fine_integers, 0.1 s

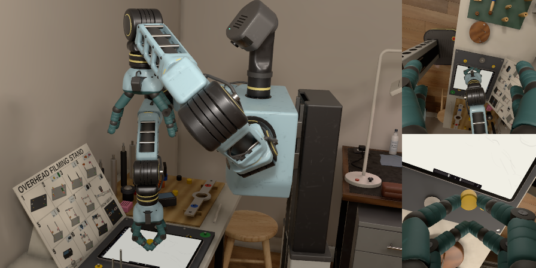R 331 33 108, -4 -3 -100, -99 -15 4, 14, tips 19 -15 129, 19 15 130, -19 4 126, -19 -4 126. L 312 236 513, 0 0 -100, 100 0 0, 112, tips 19 66 131, 19 -66 131, -19 -66 131, -19 66 131. Base. Camera 124 1261 820, 6 -95 -29, -100 -7 4
33079,3277,10760,23485,-20129,-184,1358,1901,-1479,12941,1857,1499,13025,-1857,441,12592,-1857,-443,12592,31218,23635,51287,22216,22212,-54,11170,1857,6610,13104,1857,-6607,13105,-1857,-6607,13104,-1857,6614,13101,0,0,0

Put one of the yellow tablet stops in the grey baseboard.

29288,7172,8213,23431,-20086,-343,16,1881,1986,10789,1857,-3401,7825,-1857,-3259,8892,-1857,3257,8892,31218,23634,51281,22216,22214,-65,11170,1857,6611,13104,1857,-6607,13105,-1857,-6607,13104,-1857,6614,13101,-13,-18,-1
